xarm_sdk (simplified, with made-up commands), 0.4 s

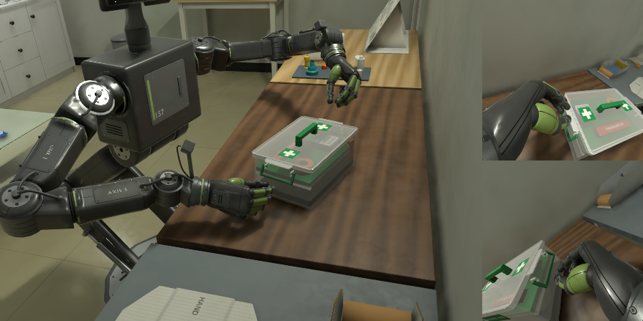R 483 -133 836, 32 91 -26, 95 -33 0, 0, tips 15 37 124, 16 57 126, 6 44 75, -10 40 66, -21 39 59. L 512 191 932, -5 -77 -64, -100 8 -2, 8, tips 15 -35 124, 24 -58 126, 6 -58 125, -10 -40 66, -21 -39 60. Base. Camera 928 -879 1396, -49 72 -49, 84 53 -6
right.set_servo_cartesian([483.4, -133.2, 836.5, 179.7, -75.1, 71.3])
right.set_gripper_position(0)
right.move_thumb(15.3, 36.9, 123.9)
right.move_index(16.1, 57.3, 125.9)
right.move_middle(6.2, 43.8, 74.6)
right.move_ring(-10.1, 40.1, 66.0)
right.move_little(-21.4, 39.1, 59.4)
left.set_servo_cartesian([512.4, 191.2, 932.4, -178.4, -50.3, -96.1])
left.set_gripper_position(70)
left.move_thumb(15.2, -34.9, 124.2)
left.move_index(23.7, -57.7, 125.6)
left.move_middle(6.4, -57.8, 125.3)
left.move_ring(-9.8, -40.3, 66.4)
left.move_little(-21.3, -39.3, 59.7)
base.move(0.0, 0.0, 0.0)

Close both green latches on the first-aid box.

right.set_servo_cartesian([483.4, -132.8, 836.5, 179.8, -75.1, 71.1])
right.set_gripper_position(2)
right.move_thumb(15.0, 36.8, 124.1)
right.move_index(15.7, 57.4, 125.0)
right.move_middle(6.1, 43.8, 73.9)
right.move_ring(-10.2, 40.2, 65.7)
right.move_little(-20.7, 38.9, 59.7)
left.set_servo_cartesian([512.7, 207.4, 852.3, -178.2, -73.8, -96.3])
left.set_gripper_position(0)
left.move_thumb(15.7, -39.7, 122.5)
left.move_index(23.2, -55.2, 124.6)
left.move_middle(6.5, -55.4, 124.4)
left.move_ring(-9.8, -40.3, 65.4)
left.move_little(-21.1, -39.3, 58.7)
